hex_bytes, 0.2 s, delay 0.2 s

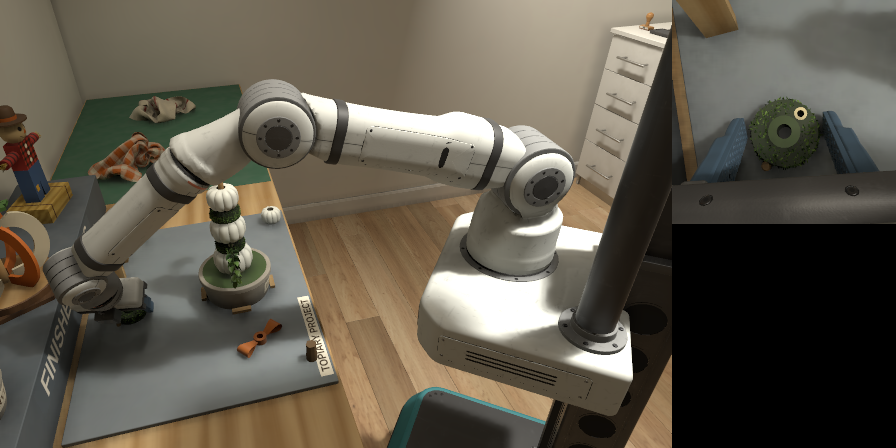R -404 640 695, -5 82 57, 100 0 9, 62. Base. Camera 668, -1 55 83, 100 2 0

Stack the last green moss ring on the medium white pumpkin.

8288087BC7F780080C880800800800
